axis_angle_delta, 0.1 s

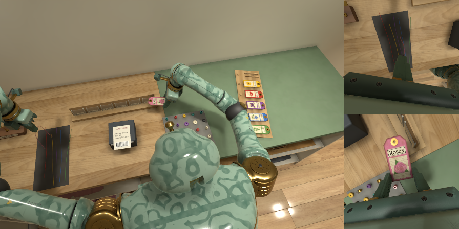R 583 -61 105, 9 29 -95, 95 -31 -1, 49. L 523 494 200, -3 -8 -100, -41 -91 9, 0. Base. Camera 20 85 964, 48 -15 -86, -27 -96 2

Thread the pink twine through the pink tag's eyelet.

right position: 0.0 0.0 0.0; gripper: 4.0
left position: 0.7 -5.4 1.0; rotation: -0.83 0.29 0.49 1.8
base: 0.0 0.0 0.0
